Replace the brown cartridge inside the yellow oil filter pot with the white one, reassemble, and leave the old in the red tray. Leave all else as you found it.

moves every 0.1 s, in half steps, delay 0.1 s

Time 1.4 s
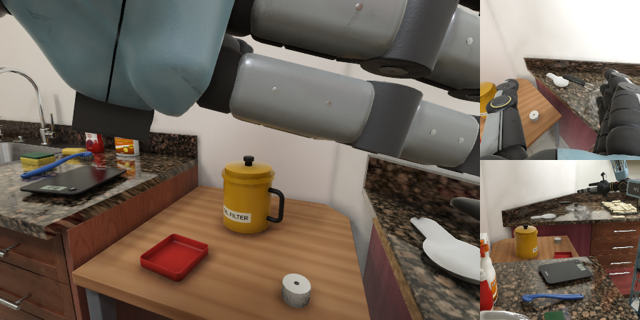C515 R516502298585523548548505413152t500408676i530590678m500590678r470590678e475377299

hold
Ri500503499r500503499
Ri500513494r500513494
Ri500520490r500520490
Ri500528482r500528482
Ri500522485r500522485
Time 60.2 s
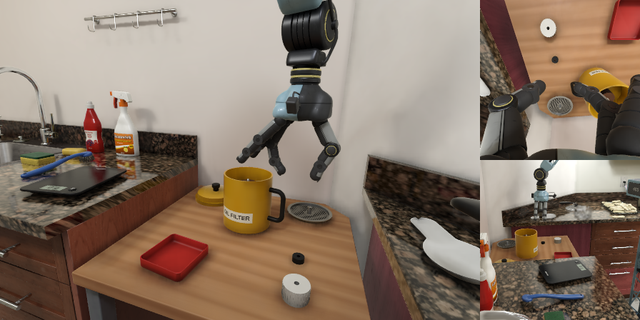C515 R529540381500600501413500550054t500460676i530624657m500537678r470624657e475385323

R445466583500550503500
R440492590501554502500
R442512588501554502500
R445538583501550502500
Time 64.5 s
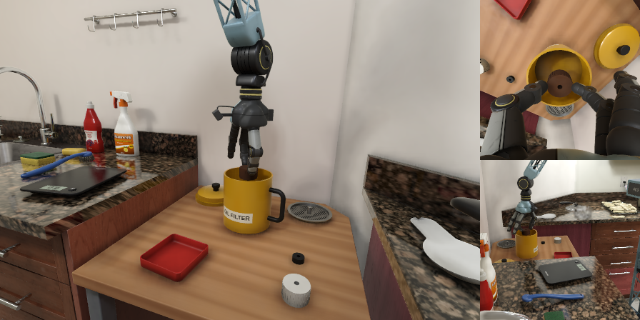C515 R504549418500600503475497597045t500465676i530603673m500533678r470603672e460389359

R479456476498498501500
R464474462i500498501r500496502
R450496446500496500500
R438514432500494500500
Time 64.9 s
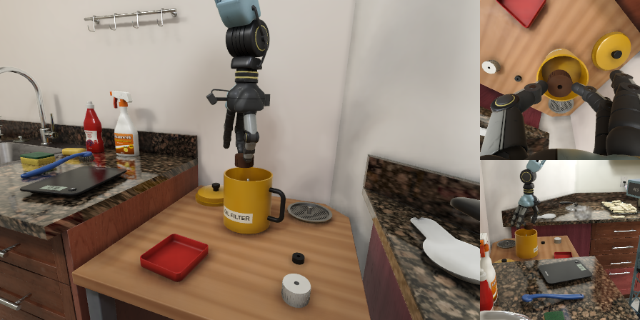C515 R498540412500600503474497597045t500465676i530599675m500533678r470596676e456377354

R434528428500494500500
R435538432498494501500
R438550435498494501500
R440558438498494501500
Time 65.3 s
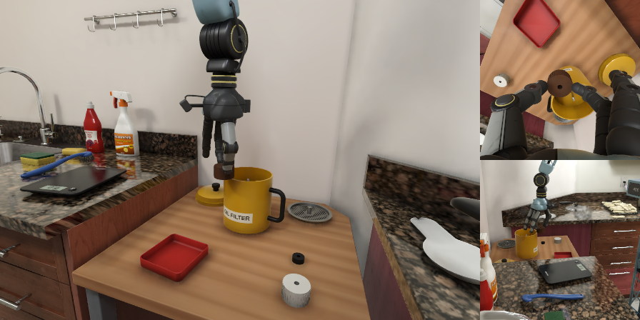C515 R486545398500600503470497595045t500465676i530598675m500533678r470595677e454373352

R445564440
R447568445500496500500
R450572446500496500500
R450572448500494500500
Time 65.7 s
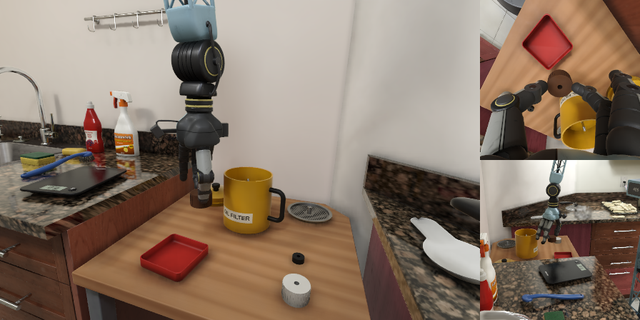C515 R474559385499600503467497594045t500465676i530598676m500533678r470595676e456379356

R455566452
R460556458500496500500
R471538470
R484522482
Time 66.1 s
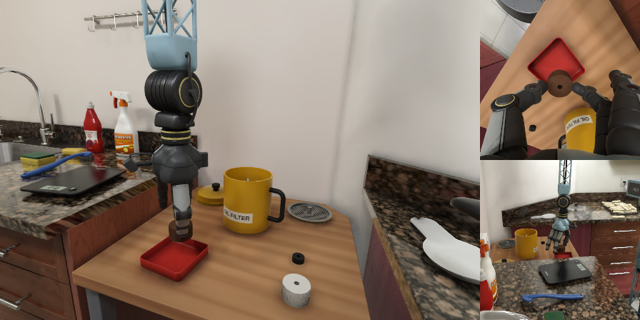C515 R463575373499600503463497593045t500465676i530598676m500533678r470595676e458391363

R492510491
hold
hold
hold
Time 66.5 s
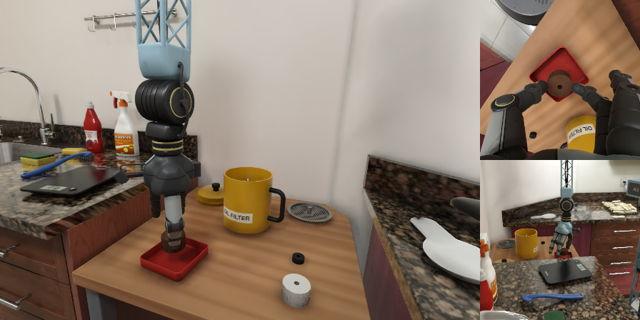C515 R461577371499600503463497593045t500465676i530598676m500533678r470595676e458392364

R503512503
R505524503
R504534502
R501536502
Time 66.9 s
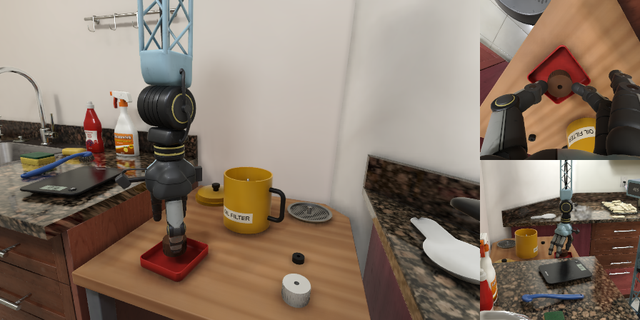C515 R462581372499600503463497593045t500465676i530598676m500533678r470595676e459395364

R500528500
R500516500
R500508500
hold
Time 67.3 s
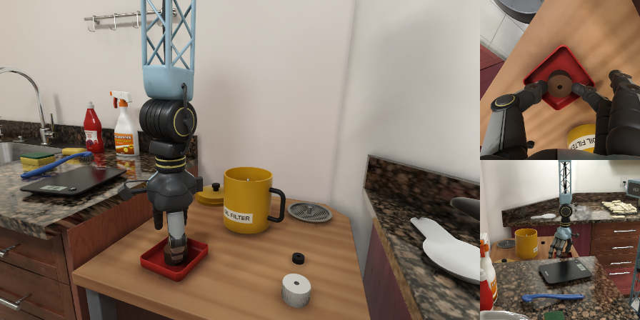C515 R462586372499600503463497593045t500465676i530598676m500533677r470595676e460401366

hold
R500500500
hold
hold
hold
R500500500
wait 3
Rt500505499m500492498
R498502501500498500500t500502500m500498500
Rt500499500m500501500
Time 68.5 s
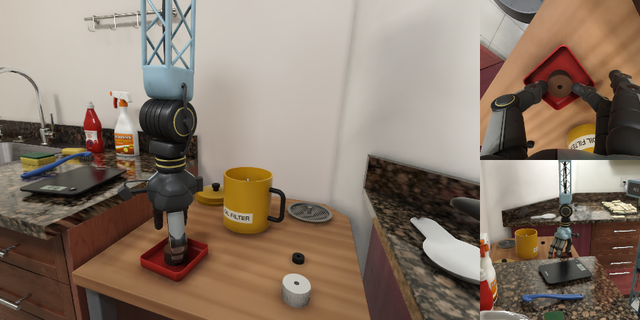C515 R462586372499600503462497593045t500465676i530598676m500533678r470595676e460401366

R500502500500500500500
Rt500499500
Rt500498500m500501500
Rt500496500m500503500
Rt500492500i500510494m500508500r500511494
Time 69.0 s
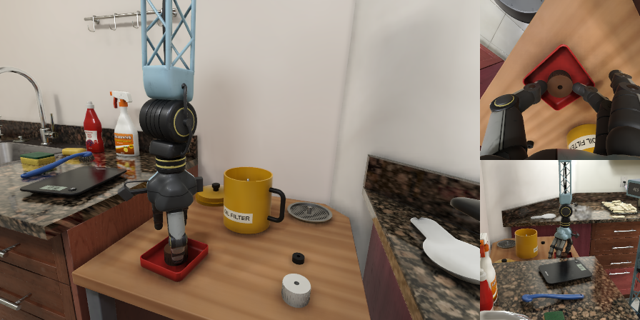C515 R462586372499600503462497593048t500463676i530598676m500535678r470595676e460401366

R500490500t500489500i500516490m500511500r500517491
R500474500t500488500i500520487m500512500r500520488
R507458496i500516489r500516489
R518450493i500512491r500513490
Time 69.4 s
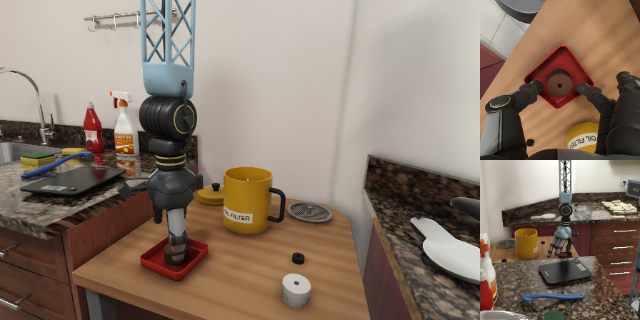C515 R462584372499600503462497593067t500454676i530611667m500545678r470610669e459398366

R542462484500498500500i500507494r500510492
R565482475500496500500i500504496
R584498469498494501500
R593504464498492501500i500504496
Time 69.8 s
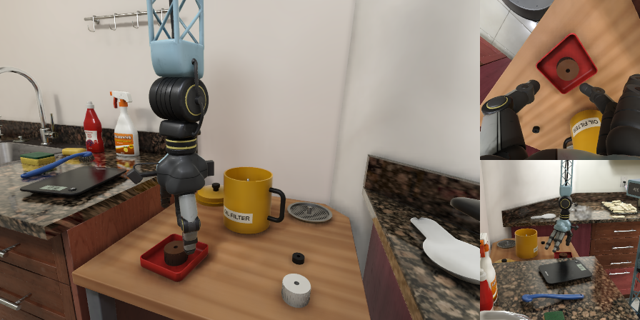C515 R471576369499600503461497592077t500449676i530622660m500549678r470623658e463391356

R597508463500492500500i500503497r500501499
R597508463502494499500i500503497
R596508464500494500500i500503497
R596508464500492500500i500503497
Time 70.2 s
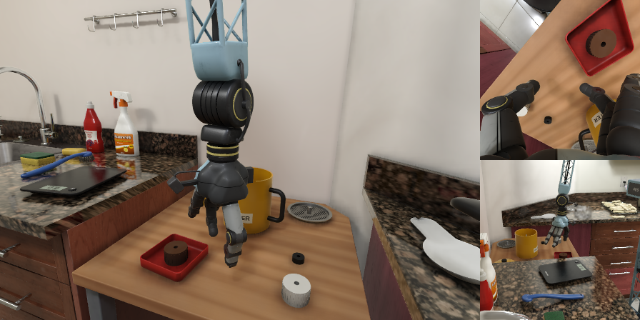C515 R492577361499600503456497590077t500449676i530619662m500549678r470624657e475395338

R597508465502492499500i500503497
R596508464502494499500i500503497
R587506466500494500500i500503497
R574506472500494500500
